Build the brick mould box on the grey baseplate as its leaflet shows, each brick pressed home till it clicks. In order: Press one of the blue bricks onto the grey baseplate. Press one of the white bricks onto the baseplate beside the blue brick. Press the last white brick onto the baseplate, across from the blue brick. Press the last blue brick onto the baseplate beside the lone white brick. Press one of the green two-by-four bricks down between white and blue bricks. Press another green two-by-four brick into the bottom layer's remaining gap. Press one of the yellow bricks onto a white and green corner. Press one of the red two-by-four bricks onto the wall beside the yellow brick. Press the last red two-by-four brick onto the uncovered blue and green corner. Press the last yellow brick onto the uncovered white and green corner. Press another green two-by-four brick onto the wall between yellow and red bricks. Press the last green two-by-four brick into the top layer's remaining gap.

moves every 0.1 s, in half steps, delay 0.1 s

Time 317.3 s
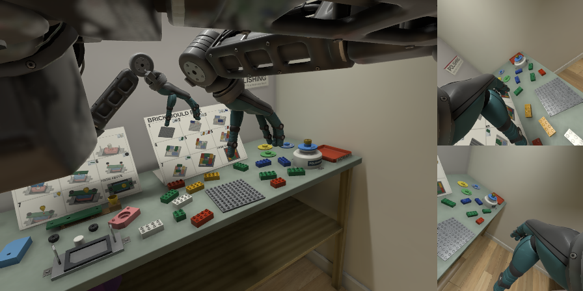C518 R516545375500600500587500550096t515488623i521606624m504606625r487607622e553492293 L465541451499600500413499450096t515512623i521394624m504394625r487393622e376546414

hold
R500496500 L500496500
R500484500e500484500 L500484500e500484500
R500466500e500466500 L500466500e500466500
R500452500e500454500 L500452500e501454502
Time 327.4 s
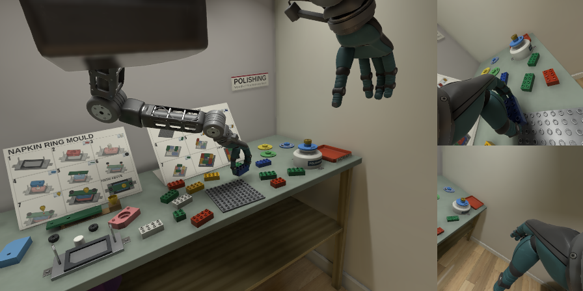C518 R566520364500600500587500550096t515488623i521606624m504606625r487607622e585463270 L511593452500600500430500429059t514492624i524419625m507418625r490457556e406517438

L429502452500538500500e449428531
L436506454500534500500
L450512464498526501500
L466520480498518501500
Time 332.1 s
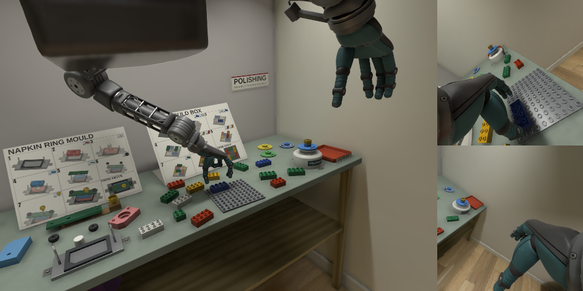C518 R566520363500600500587500550096t515488623i521606624m504606625r487607622e585463270 L490594438500600500409500458073t516497624i524409625m507409625r490460566e392498446

Lt551431468i502457478m498455490r495450553
Lt518423454i502467480m498455481r492406532
Lt489439460i501483487m498468480r494404498
Lt480466477i501491492
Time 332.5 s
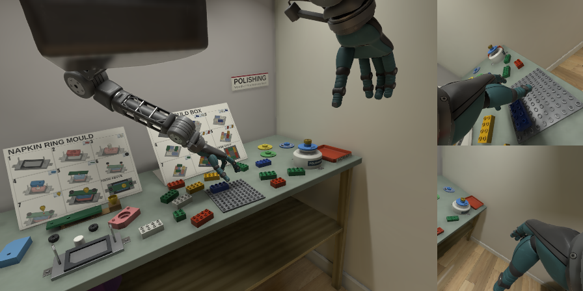C518 R566520363500600500587500550096t515488623i521606624m504606625r487607622e585463270 L490594438500600500409500458050t577431597i526366607m505364617r484415621e392498446

Lt490490493i499499499m500495495
Lt496506506i493521516m499520513r500502501
Lt495521513i490555528m500573518r503550521
Lt484534513i493580522m501601485r506592502
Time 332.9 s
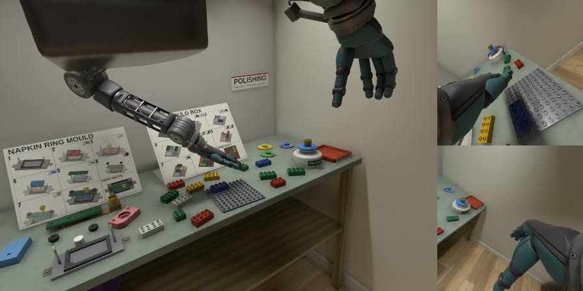C518 R566520363500600500587500550096t515488623i521606624m504606625r487607622e585463270 L490594438500600500409500458026t559399576i525364605m504353608r482357600e392498446

Lt472543503i498572507m502581457r507591464
Lt471538494i500542498m502537458r505554451
Lt480526494i500512498
Lt490512497i500504499m501502493
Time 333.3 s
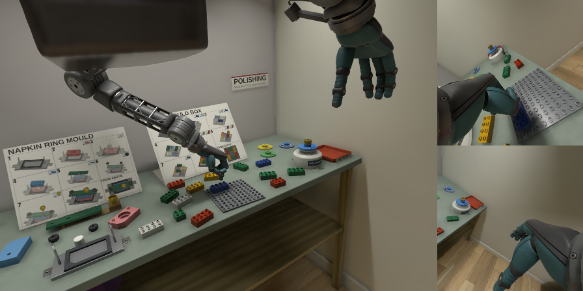C518 R566520363500600500587500550096t515488623i521606624m504606625r487607622e585463270 L490594438500600500409500458000t533442586i517448626m506455583r489459581e392498446

Lt493504497m500500494r500500494
L500506500t497502497r500500495
L500514500t499501498m500500498r500499496
L500520500t499501498
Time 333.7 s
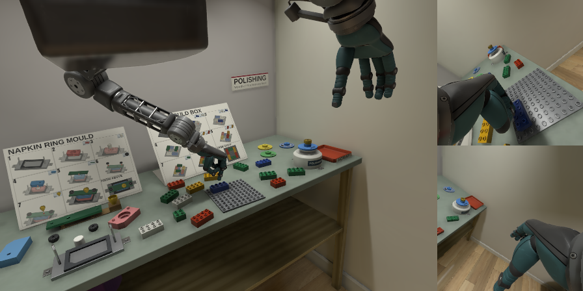C518 R566520364500600500587500550096t515488623i521606624m504606625r487607622e585463270 L490594438500600500409500458000t522455582i517451625m506456575r490460568e392498445

L501518502
L500518500
L497518500
L492520499
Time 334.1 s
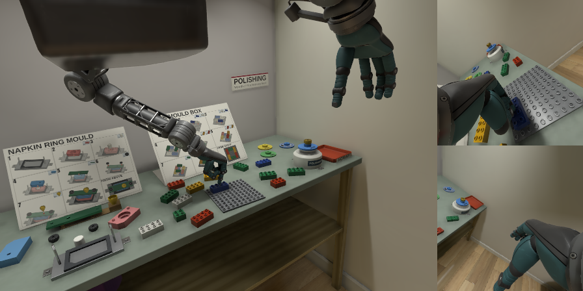C518 R566520364500600500587500550096t515488623i521606624m504606625r487607622e585463270 L491598438500600500409500458000t521456580i518452625m506456574r490460566e393501443

L488528496
L484532494
L482530495i499495502
hold
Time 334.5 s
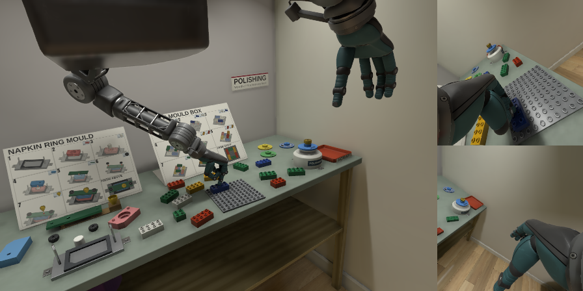C518 R566520364500600500587500550096t515488623i521606624m504606625r487607622e585463270 L491599438502600500409502458000t521456580i518457623m506457574r490460566e393502442

hold
L488494496
L493466497t500499500
L504462499i499495502
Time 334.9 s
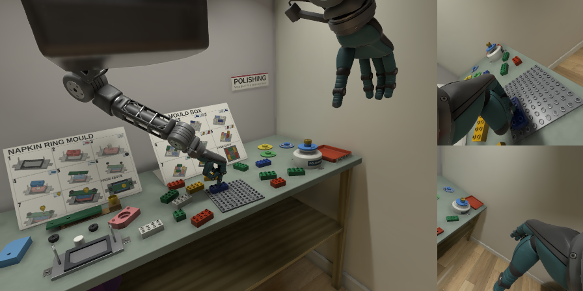C518 R566520363500600500587500550096t515488623i521606624m504606625r487607622e585464270 L490598437500600500409500458000t521457580i517453624m506457574r490460566e392501443

Li500499500
hold
Li500502500
hold
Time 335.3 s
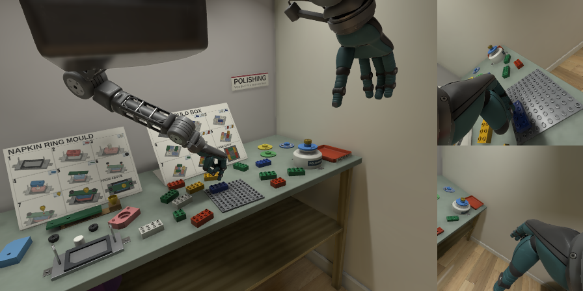C518 R566520363500600500587500550096t515488623i521606624m504606625r487607622e585463270 L490594437500600500409500458000t521456580i517451625m506457574r490460566e392499445

hold
Lt500500502i500497501m500500501
Lt499502517i498482504m499499511
Lt497519538i501462505m499489532
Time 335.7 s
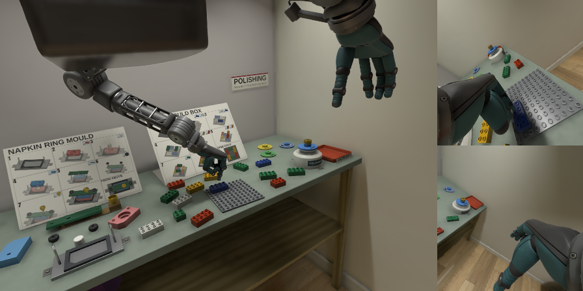C518 R566520363500600500587500550096t515488623i521606624m504606625r487607622e585463270 L491594438500600500409500458000t521456582i517451625m506457575r490460566e392499445

Lt495542541i502452500m499461547
Lt496552526i505459497m500441538
Lt497540507i504479497m501448518
Lt499519498i505487496
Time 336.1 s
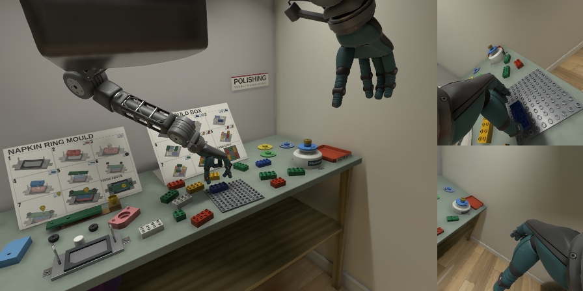C518 R566520363500600500587500550096t515488623i521606624m504606625r487607622e585463270 L491594438500600500409500458078t516500626i520403627m505412626r490460566e392499445

Lt499507498m501490499
Lt500503499
hold
L496500498500498500500t500490501i500503500m500506500
L485498486500486500500t500484501i500510500m500512500
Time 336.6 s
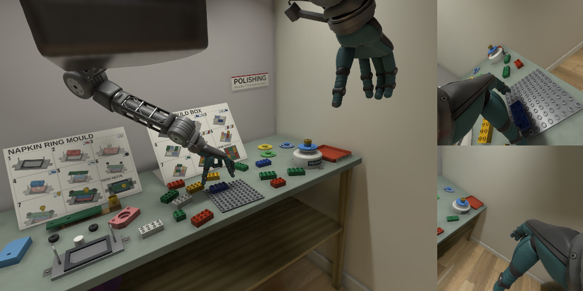C518 R566520363500600500587500550096t515488623i521606624m504606625r487607622e585463270 L491594438500600500409500458096t515512623i523398626m506394625r490460566e392499445

L472496474500472500500t500485501m500512500e470512450
L464496462499464498500t500488500m500512500e463516430
L459498463500462500500t500487500i500506499m500512500e462518419
L459500463500460500500t500493500i500510500m500512500e465518412
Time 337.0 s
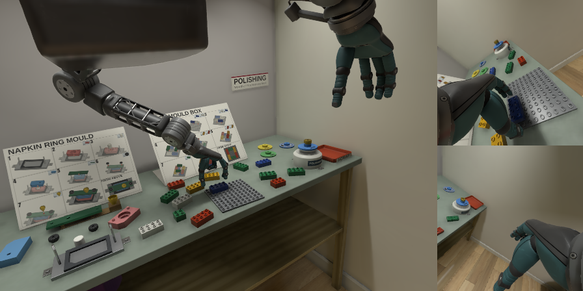C518 R566520363500600500587500550096t515488623i521606624m504606625r487607622e585463270 L486593433500600500418500443073t515495624i523408626m506407625r490460566e387500436

L460502460500460500500t500494500i500511500m500512500e471514410
L461502462500462500500t500497500i500509500m500505500
L461502462501462502500t500497500i500504500m500504500
L461502462501462502500t500501500i501500500m500501500
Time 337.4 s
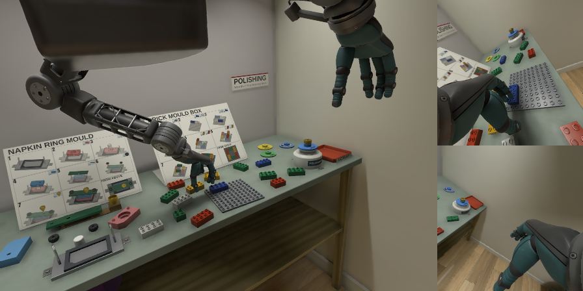C518 R566520363500600500587500550096t515488623i521606624m504606625r487607622e585463270 L477593425500600499437500422051t515487624i523420626m506421625r490460566e381503418

L460502460500462500500t500494499i500503499m500505499r500500499
L460502460500462500500t500498500i500502500m500501500e489494422
L460500460500462500500t500493500i500504500m500503500e494492426
L461500462500462500500t500501500i500499500m500499500e498492428
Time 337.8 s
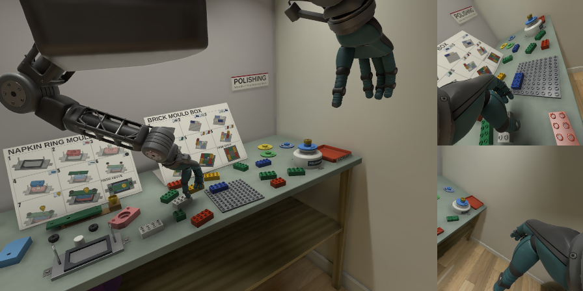C518 R566520363500600500587500550096t515488623i521606624m504606625r487607622e585463270 L469593417500600500461500408044t515483624i524423625m506424625r490460566e378503400

L461502462500462500500i500499500m500499500r500500501e501490428
L460502460501462502500e503488432
L460502460501462502500e504490453
L461502462500460500500e501496484
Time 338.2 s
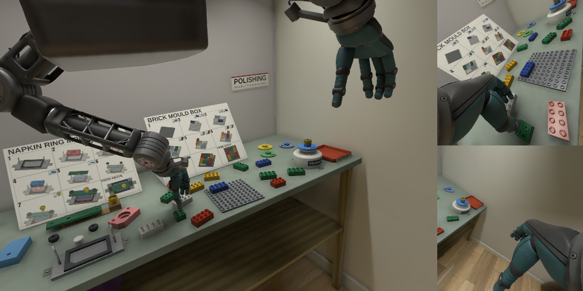C518 R566520363500600500587500550096t515488623i521606624m504606625r487607622e585463270 L461593408500600500488500401045t515483624i524423625m506423625r490460566e377501385

L460500464500460500500e499502506
L461500462500462500500e499504513
L460502460498462501500e502506513
L461502462498462501500e502506513
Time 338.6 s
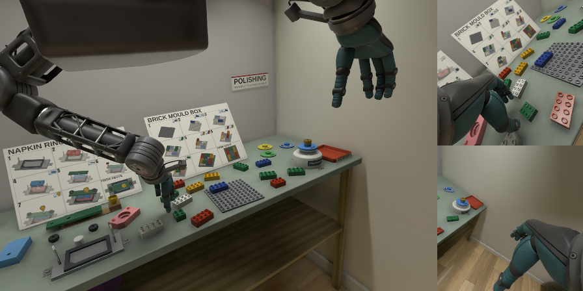C518 R566520363500600500587500550096t515488623i521606624m504606625r487607622e585464270 L453593400501600500516500401046t515484624i524422625m506423625r490460566e377500384

L461502462501462502500e504508512
L462502460501462502500e504510512
L464504462498462501500e503504498
L468512469498468501500e503500480
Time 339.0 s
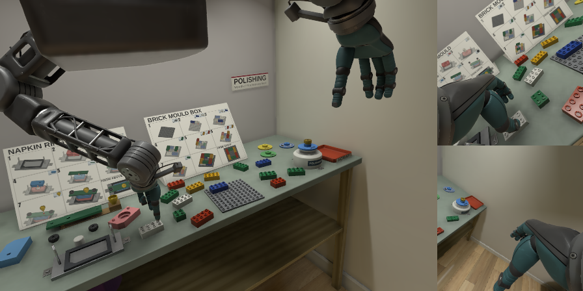C518 R566520363500600500587500550096t515488623i521606624m504606625r487607622e585463270 L445593392500600501543500409046t515484624i524422625m506423625r490460566e378502387

L476518476500474500500
L486514488500486500500
hold
hold
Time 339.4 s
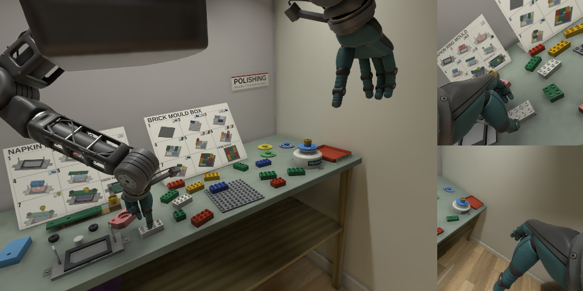C518 R566520363500600500587500550096t515488623i521606624m504606625r487607622e585463270 L439596387500600500559500419046t515484624i524422625m506423625r490460566e379502383

hold
L507502503500504500500
L513504505500508500500
L513512505
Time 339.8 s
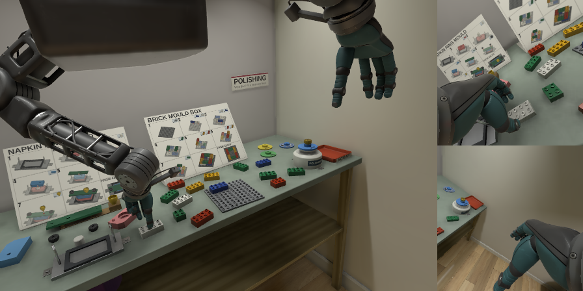C518 R566520363500600500587500550096t515488623i521606624m504606625r487607622e585463270 L440596387500600500557500418046t515484624i524422625m506423625r490460566e379502383

L505520504t500495500i500505500m500504500
L500524500
L499522498i500505500m500504500
L500518500t500496500i500505500m500504500
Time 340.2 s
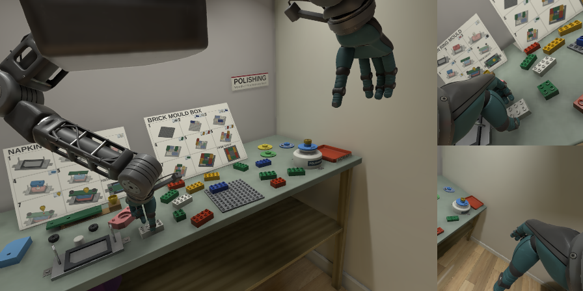C518 R566520363500600500587500550096t515488623i521606624m504606625r487607622e585463270 L441600388500600500556500417038t515480624i524427625m506426625r490460566e380504383

L501512502i500505500m500504500
L500508500t500497500i500505500m500504500
Lt500497500i500505500m500504500
Lt500497500i500506500m500504500
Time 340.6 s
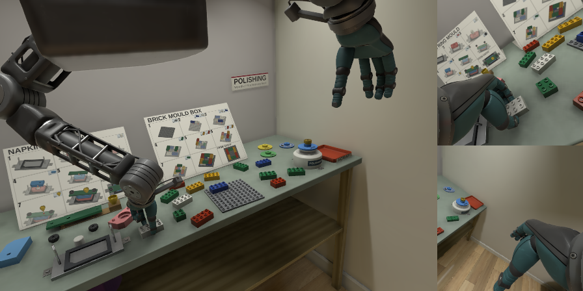C518 R566520363500600500587500550096t515488623i521606624m504606625r487607622e585463270 L441603388500600500556500417031t515477624i524432626m506431625r490460566e381505383

Lt500501500i500500499m500504500
Lt500496499i500502499m500501499r500500499
Lt501489498i499505499m500503499r500500497
L500496500t501482496i499508498m500505498
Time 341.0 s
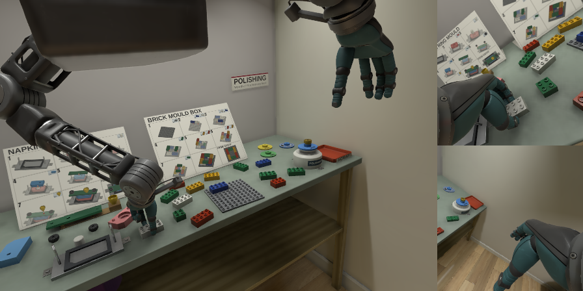C518 R566520363500600500587500550096t515488623i521606624m504606625r487607622e585463270 L441603388500600500556500417029t515477624i524433625m506433625r490460566e381505383

L501476502t501482496i499509498m500507498r500500497
L506456505500502500500i499510497m500508497r500500497
L527450525500504500500t502483496e495496513
L552456546500504500500r500500497e508518519
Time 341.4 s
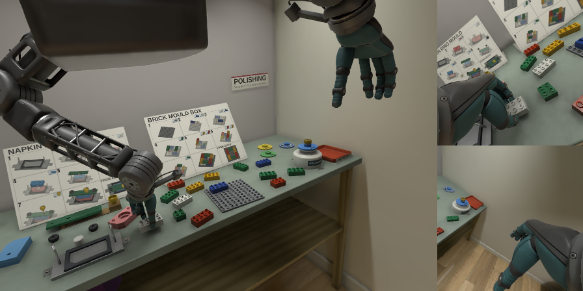C518 R566520363500600500587500550096t515488623i521606624m504606625r487607622e585463270 L442597389500600500555500416027t515475624i524434625m507433625r490459562e380503383

L572470564500504500500r500499497e525538519
L578484570500504500500e537550518
L581494570500504500500r500499497e547556518
L581498570500504500500e551556520
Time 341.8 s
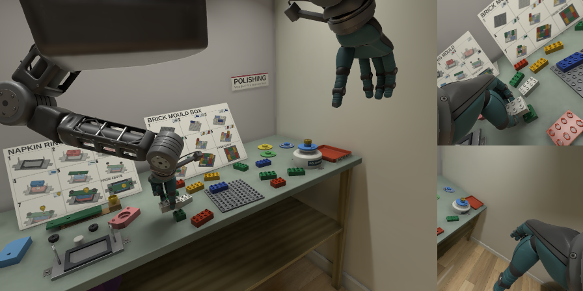C518 R566520363500600500587500550096t515488623i521606624m504606625r487607622e585463270 L457591402500600500553500415027t515475624i524434625m507433625r490459559e384510387

L581500570500506500500e555554522
L580500571r500499499e557552526
L580500571502504499500e561550528
L580500571502504499500e564546531
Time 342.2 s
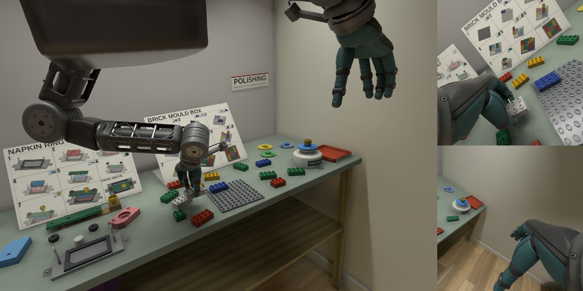C518 R566520363500600500587500550096t515488623i521606624m504606625r487607622e585463270 L474592417500600500550500413027t515475624i524434625m507433625r490458557e396521391

L580498571499506498500e567544533
L580498571499506498500e569538535
L576500569e571532535
L572500564500504500500
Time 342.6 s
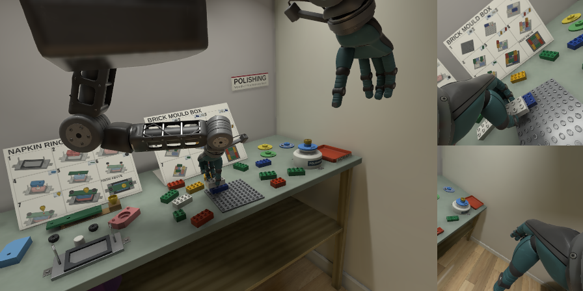C518 R566520363500600500587500550096t515488623i521606624m504606625r487607622e585463270 L490592432500600500546500411027t515475624i524434625m507433625r490457556e410531398

L565502557500504500500t503483496
L553506548
L535514532502502499500
L520520518
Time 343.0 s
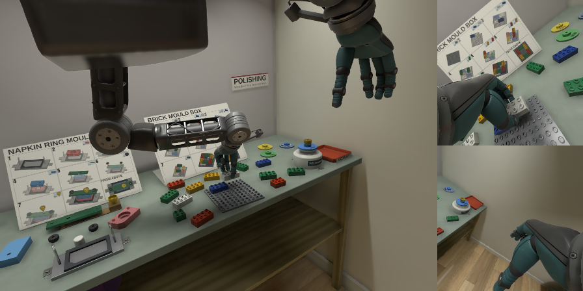C518 R566520363500600500587500550096t515488623i521606624m504606625r487607622e585463270 L503593443500600500545500411027t516475624i524434625m507433625r490457556e423535404

L506516505
hold
hold
hold
L503504500
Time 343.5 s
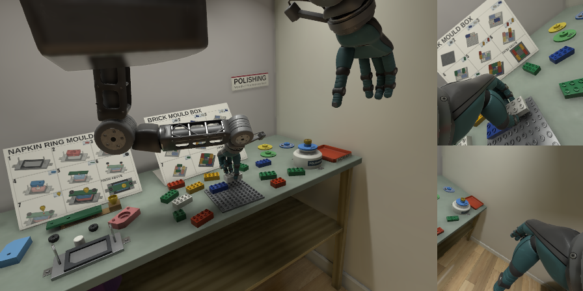C518 R566520363500600500587500550096t515488623i521606624m504606625r487607622e585463270 L504595444500600500544500410027t516475624i524434625m507433625r490457556e426536405

L506508501
L504514499
L500520497
L499522498
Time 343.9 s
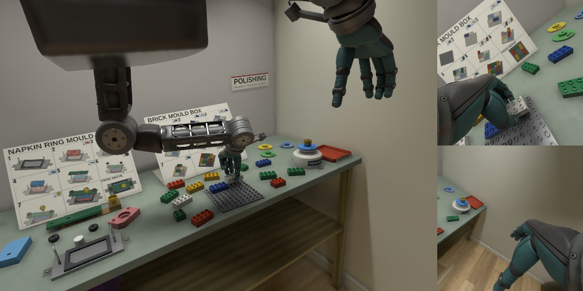C518 R566520363500600500587500550096t515488623i521606624m504606625r487607622e585463270 L505597444500600500544500410027t516475624i524434625m507433625r490457556e427536405

L497518500
L497512500
L497510500
hold
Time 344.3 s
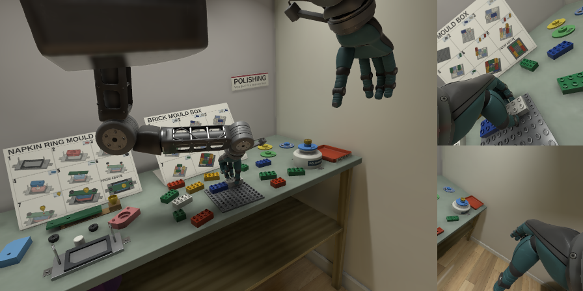C518 R566520363500600500587500550096t515488623i521606624m504606625r487607622e585463270 L505600444500600500544500410027t516475624i524434625m507433625r490457556e427536405

hold
hold
L499512498t503479494i498511497m499509497
L496520498t504469489i498516495m499513495e499500506
L494528495t504468488m499514495
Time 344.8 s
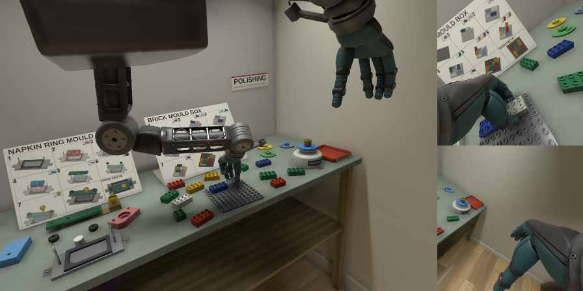C518 R566520364500600500587500550096t515488623i521606624m504606625r487607622e585463270 L505601444500600501544500410026t516475624i524434625m506434624r490457556e427536404

L491534494498500501500t503468488i498517495
hold
hold
L491532491
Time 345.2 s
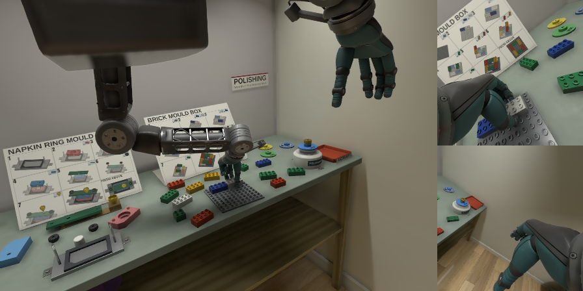C518 R566520364500600500587500550096t515488623i521606624m504606625r487607622e585463270 L505602444501600501544501410026t515476624i524436625m506435624r490457556e427536405

hold
L493528493t502475493i498512497m500510497
L495514496t501491498i499504499m500503499
L499498498t500501500i500499500m500499500
L500494500t500503500i500497500m500497500
Lt500505500i500495500m500495500
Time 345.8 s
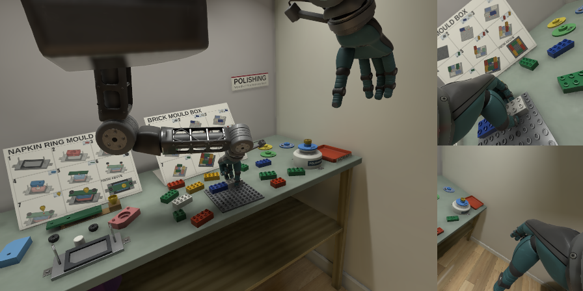C518 R566520364500600500587500550096t515488623i521606624m504606625r487607622e585464270 L504602444500600500544500410028t515477624i524435625m506434624r490457556e427536405

L503494500t500505500i500492500m500493500r500502504
L502492499t500495500i500503500m500502501r500503510
Lt500494500i500504500m500503501r500502509
L499498498i500504500m500503501
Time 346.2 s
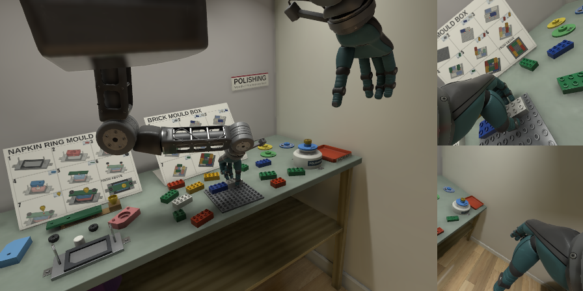C518 R566520363500600500587500550096t515488623i521606624m504606625r487607622e585463270 L505600444500600500544500410038t515481624i524429625m506428624r490459560e427536405

Lt500499500i500499500m500504500
L500500500t500501500m500505500
Lt500499500i499500500m500501500
Lt501486497i499506499m500504498r500500499
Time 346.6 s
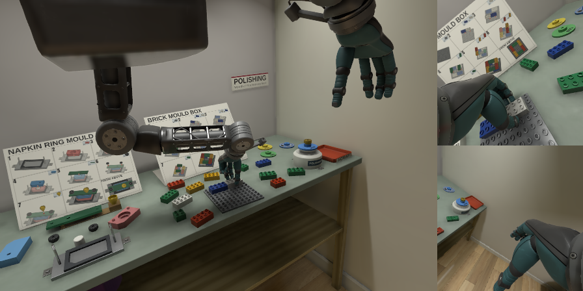C518 R566520363500600500587500550096t515488623i521606624m504606625r487607622e585463270 L505600444500600500544500410030t515478624i524432625m506433626r490460566e427536405

Lt502473493i498512497m500509496r500500497
Lt503467488i498516495m499514493
Lt503470489m499515493r500500497
Lt503469489i498517495m499516494r500500497
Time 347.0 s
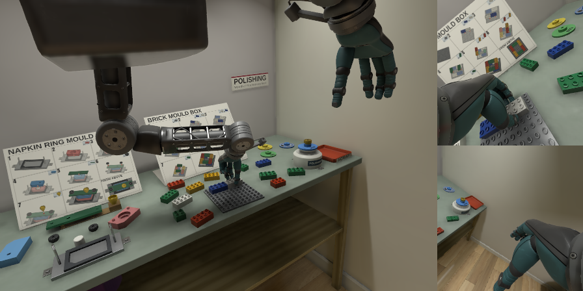C518 R566520363500600500587500550096t515488623i521606624m504606625r487607622e585463270 L505600444500600500544500410026t515474624i523433625m506433625r490460564e427536405

hold
Lr500500497
hold
Lr500499497
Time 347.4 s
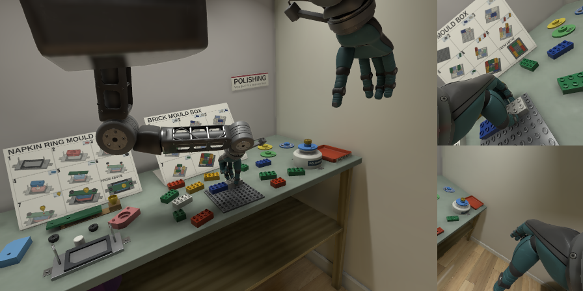C518 R566520363500600500587500550096t515488623i521606624m504606625r487607622e585463270 L505600444500600500544500410026t515474624i523434625m506433625r490460560e427536405

L500502500
L499510498
L495518496r500499498
L494528495
L491534494
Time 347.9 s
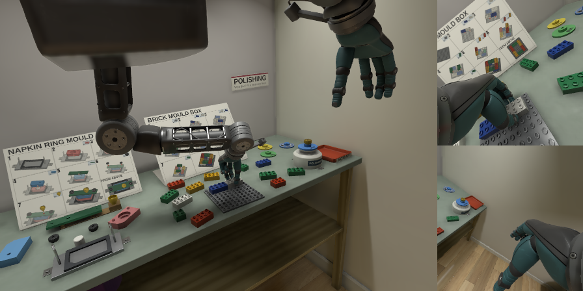C518 R566520364500600500587500550096t515488623i521606624m504606625r487607622e585463270 L505600444500600500544500410026t515474624i523434625m506434625r490459557e427536405

L491532494
hold
hold
L491530491503500505500
